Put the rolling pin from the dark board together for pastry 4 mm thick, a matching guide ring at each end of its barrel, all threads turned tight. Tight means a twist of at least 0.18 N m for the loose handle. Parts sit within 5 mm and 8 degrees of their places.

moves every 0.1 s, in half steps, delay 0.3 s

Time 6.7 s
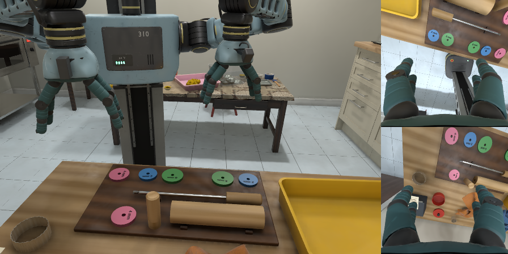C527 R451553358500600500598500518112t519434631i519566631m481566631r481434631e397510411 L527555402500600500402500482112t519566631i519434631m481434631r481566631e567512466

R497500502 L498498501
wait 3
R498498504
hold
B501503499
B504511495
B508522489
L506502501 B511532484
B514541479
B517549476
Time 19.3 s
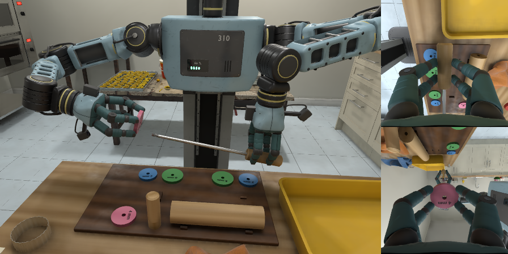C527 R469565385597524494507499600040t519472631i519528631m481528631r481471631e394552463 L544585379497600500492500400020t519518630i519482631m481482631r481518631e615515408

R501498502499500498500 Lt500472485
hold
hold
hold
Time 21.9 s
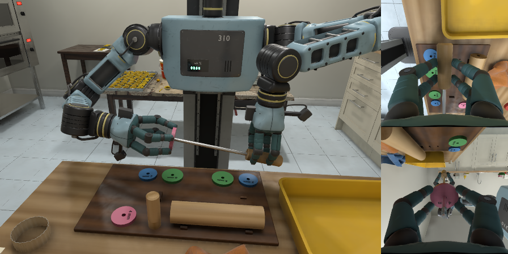C527 R489577384598518493507500600041t519471631i519528631m481528631r481471631e409577459 L544585379497600500492500400020t519518630i519482631m481482631r481518631e615515408

Rt500499500i500499500m500499500r500499500
R498500501t500498500i500502500m500502500r500498500
Rt500496500i500504500m500504500r500496500 Lt500472486i500543468m500543468
Rt500492500i500509500m500509500r500492500
Rr500494500
Rt500496500i500505500m500505500
hold
R492496503499500503500
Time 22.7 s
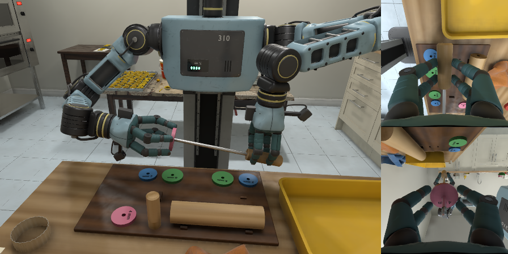C527 R488577384598518493507500600052t519465631i519534631m481534631r481466631e409577459 L544585379497600500492500400020t519518630i519482631m481482631r481518631e615515408

R476492504500500507500
R450488507501500516500
R423482508501500523500
R411478500502500532500
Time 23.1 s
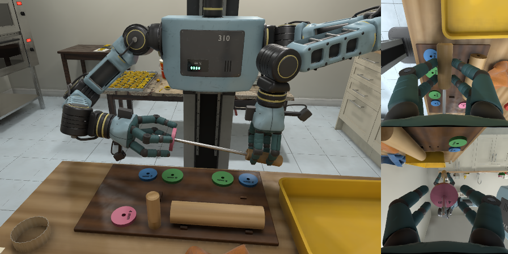C527 R488576384598519493507500600058t519463631i519537631m481537631r481464631e408576460 L544585379497600500492500400020t519518630i519482631m481482631r481518631e615515408

R417474484504500538500
R438476465505498543500
R463480448503498544500
R489488437504498545500
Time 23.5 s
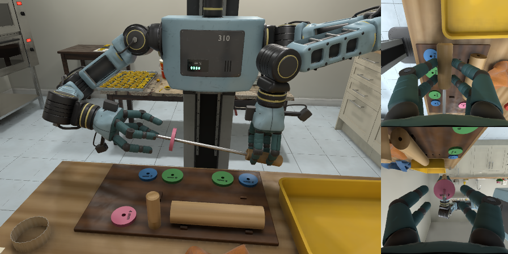C527 R475574384594533493508500600058t519463631i519537631m481537631r481464631e402567460 L544585380497600500492500400020t519518630i519482631m481482631r481518631e615515408

R513496433504500545500
R532502433502500547500
R548508436502502547500
R561516440500502546500
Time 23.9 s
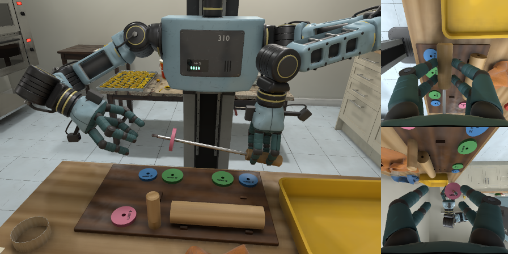C527 R468572375582557496506499600058t519463631i519537631m481537631r481464631e404563445 L544585379497600500492500400020t519518630i519482631m481482631r481518631e615515408

R573522444500502546500
R583528451500502546500
R590530458501502545500
R593534466501502545500
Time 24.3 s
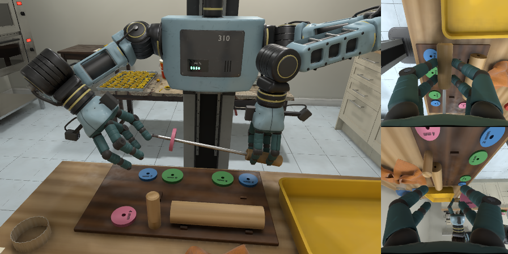C527 R474574364566575497506499600058t519463631i519537631m481537631r481463631e410560432 L544585379497600500492500400020t519518630i519482631m481482631r481518631e615515408

R597538476501502545500
R600542483501500545500
R603544491501500545500
R600544498501500545500
